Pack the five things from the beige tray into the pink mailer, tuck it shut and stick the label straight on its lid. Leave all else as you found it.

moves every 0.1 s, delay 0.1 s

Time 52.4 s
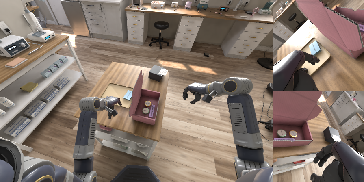C550 R573628340500600500449500586024t515527624i524566626m506567625r490540566l479539560e598618255 L467655343501600499454500411096t515509624i523399626m506397626r490460567l479461559e449635251 E504550

L524500558501503500500
L523500558501503500500
L522502556501502500500
L519507546501502500500
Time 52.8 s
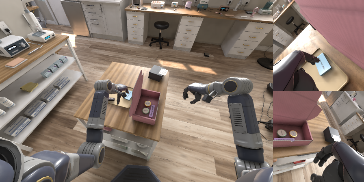C550 R573628340500600500449500586024t515527624i524566626m506567625r490540566l479539560e598618255 L477655369500600499450499414096t515509624i523399626m506397626r490460567l479461559e454629276 E504550

L514512533
L508514518502501500500
L503513506
L501508500
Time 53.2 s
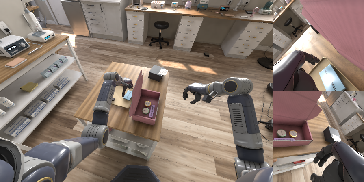C550 R573628340500600500449500586024t515527624i524566626m506567625r490540566l479539560e598618255 L484660385500600499447499415096t515509624i523399626m506397626r490460567l479461559e456621288 E504550

hold
hold
L499500499
L499501499
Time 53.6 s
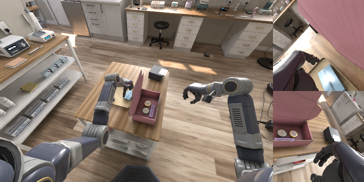C550 R573628340500600500449500586024t515527624i524566626m506567625r490540566l479539560e598618255 L484662385500600500448500415096t515509624i523399626m506397626r490460567l479461559e456622288 E504550

L499504499
L499508499
L500515499
L500521499
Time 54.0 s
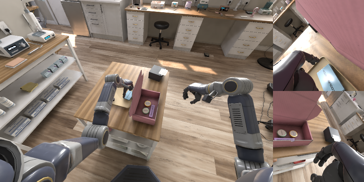C550 R573628340500600500449500586024t515527624i524566626m506567625r490540566l479539560e598618255 L484664385500600500448500415096t515509624i523399626m506397626r490460567l479461559e456622288 E504550

L500519499
L500514498
L500509498
L499505499
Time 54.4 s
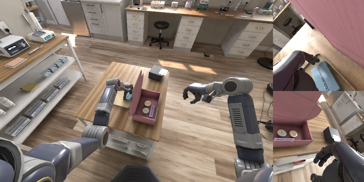C550 R573628340500600500449500586024t515527624i524566626m506567625r490540566l479539560e598618255 L484672385500600500448500415096t515509624i523399626m506397626r490460567l479461559e456622287 E504550

hold
L499499499
Lt500495501i500501500m500503500
Li500502500m500504500
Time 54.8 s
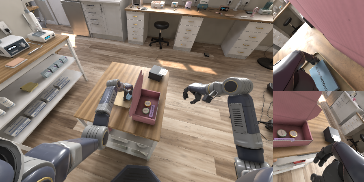C550 R573628340500600500449500586024t515527624i524566626m506567625r490540566l479539560e598618255 L484673385500600500448500415096t515509624i523399626m506397626r490460567l479461559e456622287 E504550

Lt500495500i500501499m500504500
Lm500504500
Lt500502500i501493498m500504500
Lm500504500
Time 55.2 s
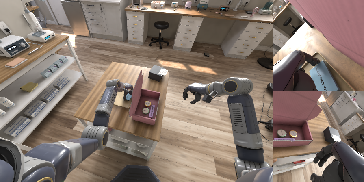C550 R573628340500600500449500586024t515527624i524566626m506567625r490540566l479539560e598618255 L484673385500600500448500415086t515504624i523404627m506402626r490460567l479461559e456622287 E504550

Lm500505500
Lt500501500i500496499m500505500
Lt500502500m500505500
Lm500505500
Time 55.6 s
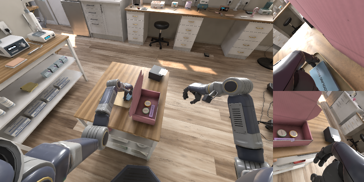C550 R573628340500600500449500586024t515527624i524566626m506567625r490540566l479539560e598618255 L484673385500600500448500415089t515507625i524399626m506407626r490460567l479461559e456622287 E504550

Lm500505500
Lt500494502i500502501m500501500r500500499
Lt500487503i500505502m500502500r500500497l500500498
Lt500482503i500507502m500505499
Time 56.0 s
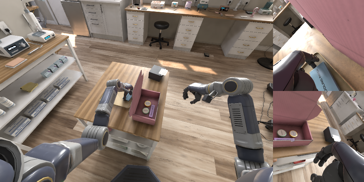C550 R573628340500600500449500586024t515527624i524566626m506567625r490540566l479539560e598618255 L484673385500600500448500415088t515507625i524398626m506410626r490460566l479461559e456622287 E504550

Lt500487502m500508499r500500497l501500497
Lt500491501m500510499r500500497
Lm500512499r500500497l501499498
Lt499491501r500500497l500500498
Lm500510499r500500497l500500498
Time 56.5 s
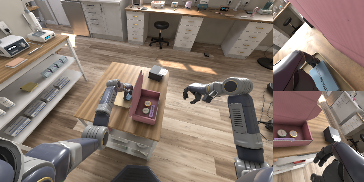C550 R573628340500600500449500586024t515527624i524566626m506567625r490540566l479539560e598618255 L484673385500600500448500415082t516503625i524404627m506409625r490460561l479460555e456622287 E504550

hold
L499494498t499489502i500501500r500499497l500499498
L498488495
L494484485
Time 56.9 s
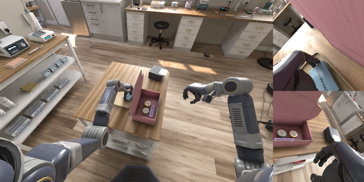C550 R573628340500600500449500586024t515527624i524566626m506567625r490540566l479539560e598618255 L484671384500600500448500415082t515504625i524405627m506409625r491460558l479460553e456623286 E504550

L489483473r499499499l500499499
L483486458500501500500
L478490447499502500500
L476493442499502500500r500498499
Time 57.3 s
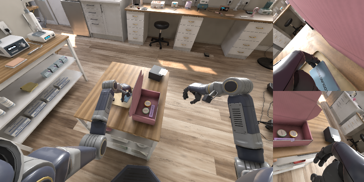C550 R573628340500600500449500586024t515527624i524566626m506567625r490540566l479539560e598618255 L480666374500600501447501415082t515503625i524405627m506409625r490459557l478459551e454628277 E504550

L476494442
L477495443499502500500
L477494443
L477494442499502500500
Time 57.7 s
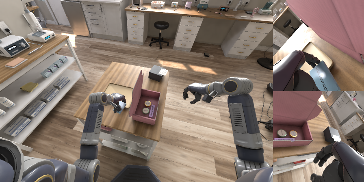C550 R573628340500600500449500586024t515527624i524566626m506567625r490540566l479539560e598618255 L469662346500600501445501417082t515503625i524405627m506409625r490457556l478459551e449635250 E504550

L479494442
L490495445499502500500t498490501
L505495450
L523496456
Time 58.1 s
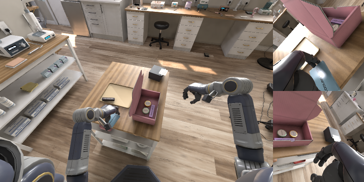C550 R573628340500600500449500586024t515527624i524566626m506567625r490540566l479539560e598618255 L463660325500600501443501418082t515503625i524405627m506409625r490457556l478459551e447634232 E504550

L538496461499501500500
L545495465500500500500
L548493469500497500500
L550489478499491500500
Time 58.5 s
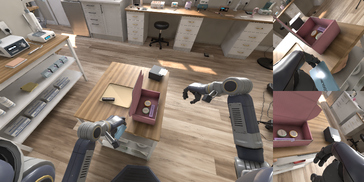C550 R573628340500600500449500586024t515527624i524566626m506567625r490540566l479539560e598618256 L480658306500600500443500418082t514503625i524405627m506409625r490457556l478459551e440628215 E504550

L550486490499485499500
L544486510500481499500
L537488528500481499500
L528493543500484500500
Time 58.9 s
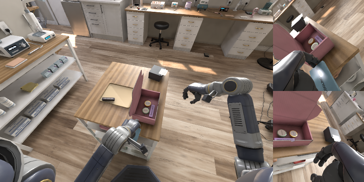C550 R573628340500600500449500586024t515527624i524566626m506567625r490540566l479539560e598618256 L498653304500600500460500408082t514504625i524405627m506409625r490457556l478459551e440632226 E504550

L521497552500487500500
L518498555500488499500
L517498556501488499500t500490501
L518498558501488499500
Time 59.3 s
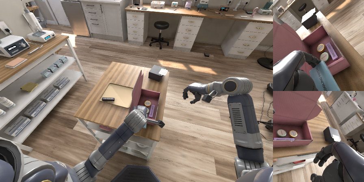C550 R573628340500600500449500586024t515527624i524566626m506567625r490540566l479539560e598618255 L509652325500600499480499402082t514503625i524405627m506409625r490457556l478459551e448635257 E504550

L518499558500489499500
L516502552500490499500
L513505542501491500500t500489501i500501500m500511499
L508507526501494500500
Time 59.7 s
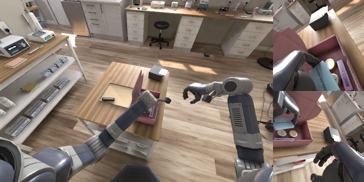C550 R573628340500600500449500586024t515527624i524566626m506567625r490540566l479539560e597618255 L518652352500600499499499400082t514503625i524405627m506409625r490457556l478459551e459625282 E504550

L503507512
L500504503
L499501500501500499500
hold
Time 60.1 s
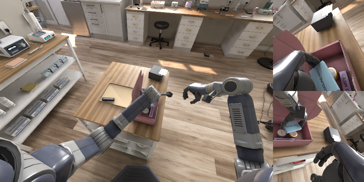C550 R573628340500600500449500586024t515527624i524566626m506567625r490540566l479539560e598618255 L520654358500600500503500400081t515503625i524405627m506409625r490457556l478459551e460624284 E504550

hold
L499505499
L499512499
L499522498
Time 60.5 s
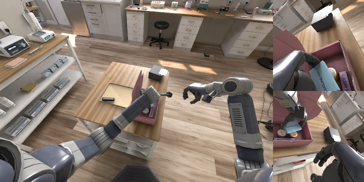C550 R573628340500600500449500586024t515527624i524566626m506567625r490540566l479539560e598618255 L520656358500600500503500400081t515503625i524405627m506409625r490457556l478459551e460624283 E504550

L499528498
L499525499
L499518499
L499511499
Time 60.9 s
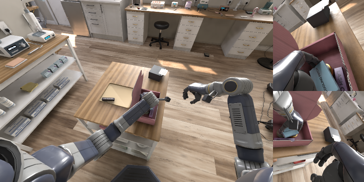C550 R573628340500600500449500586024t515527624i524566626m506567625r490540566l479539560e598618255 L520666358500600500503500400081t515503625i524405627m506409625r490457556l478459551e460626281 E504550

L499506499t500491501i500501500m500509500
Lt500497501m500503500
Lt500501500i500499500m500499500
Lt500502500i500498500m500498500
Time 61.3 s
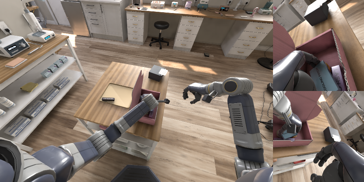C550 R573628340500600500449500586024t515527624i524566626m506567625r490540566l479539560e598618255 L520670358500600500503500400082t515504625i524406627m506409625r490457556l478459551e459626280 E504550

Lt500502500i500497500m500497500
Li500499500
Li500502500m500496500r500501501l500501501
Li500500499m500494500r500501502l500501504
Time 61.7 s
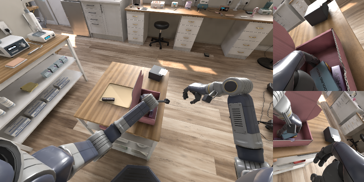C550 R573628340500600500449500586024t515527624i524566626m506567625r490540566l479539560e598618255 L520669358500600500503500400088t515507624i524403627m506405625r490457556l478459551e459626280 E504550

Li500497499r500502506l500501503
Li500495499m500497500r500501504l501501506
hold
L499499499r500500502l501501504
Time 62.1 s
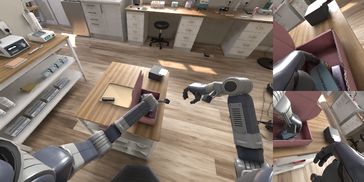C550 R573628340500600500449500586024t515527624i524566626m506567625r490540566l479539560e598618255 L520669358500600500503500400092t515507625i524401626m506400625r490459561l478460556e459626280 E504550

L499493499
L499486499r500500502l500500501
L499474499r500500502
L498465497t500497500i500503500m500504500r500501503
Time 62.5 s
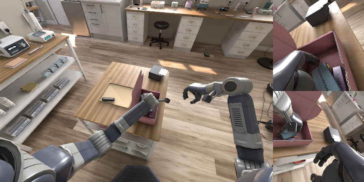C550 R573628340500600500449500586024t515527624i524566626m506567625r490540566l479539560e598618255 L520667358500600500503500400092t515507625i524400626m506400626r490459563l479461559e459626281 E504550

L495466487500502500500t500489500i500510500m500511500
L491474475500505500500t500489500i500510500m500512500r500500501
L486486460500508500500t500491499i500509499m500512499
L483495449500510501500t500490500i500509500m500512500
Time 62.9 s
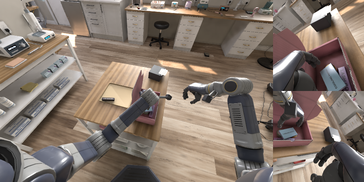C550 R573628340500600500449500586024t515527624i524566626m506567625r490540566l479539560e597618255 L517652350500600501498501400071t515496625i524410626m506411625r490460566l479461560e456629275 E504550

L481499442499511501500t500489500i500510500m500512500
L480500439499512500500t500489500i500511500m500512500
L480501439500512500500t500490500i500511500m500505500
L480501441500512500500t500492500i500506500m500505500
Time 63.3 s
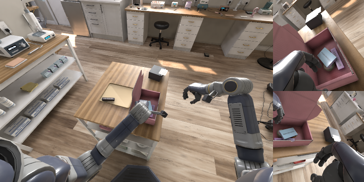C550 R573628340500600500449500586024t515527624i524566626m506567625r490540566l479539560e598618255 L509652326501600500481501402044t515483625i524423626m506426625r490460566l479461560e447635252 E504550

L478501446499513501500t500497500i500505500
L473501452499515501500t500501500m500501500
L463503468499518500500t500496499i500504499m500502499r500500499l500500499
L454504485499518500500t500498500i500500499m500501500r500500501l501500500
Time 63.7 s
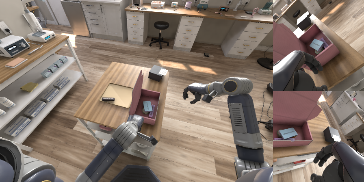C550 R573628340500600500449500586024t515527624i524566626m506567625r490540566l479539560e598618256 L498652304500600500461500408035t515479625i524430626m506429625r490460566l479461560e440631223 E504550

L448503504500511500500i500499500
L447503519r500500501
L453503532500495500500
L462502542500489500500
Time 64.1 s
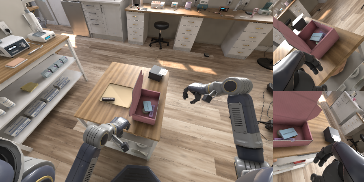C550 R573628340500600500449500586024t515527624i524566626m506567625r490540566l479539560e598618256 L479653307500600500449500414032t515477625i524430625m506430625r490460567l479461560e442629216 E504550

L470500549500488501500
L476500553500488501500
L478500556500488500500
L478500558501488500500
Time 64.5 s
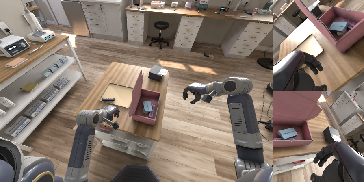C550 R573628340500600500449500586024t515527624i524566626m506567625r490540566l479539560e598618255 L464654330500600499466500406032t515477625i524429625m506430625r490460567l479461560e447635240 E504550

L479500558501488501500
L479500556501488501500
L479500555501488500500
L480501554501489500500
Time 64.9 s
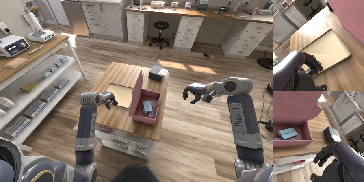C550 R573628340500600500449500586024t515527624i524566626m506567625r490540566l479539560e598618255 L456655353500600499481499402032t515477625i524429625m506430625r490460567l479461560e448635257 E504550

L484507546501491500500
L487513534501493501500
L492514518501496501500
L497512506501498500500
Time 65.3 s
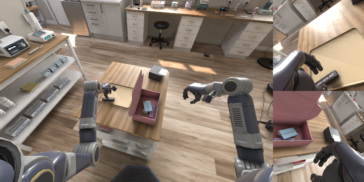C550 R573628340500600500449500586024t515527624i524566626m506567625r490540566l479539560e598618255 L449658373500600499495499400032t515477625i524429625m506430625r490460567l479461560e448630273 E504550

L500507500501499500500
hold
hold
hold
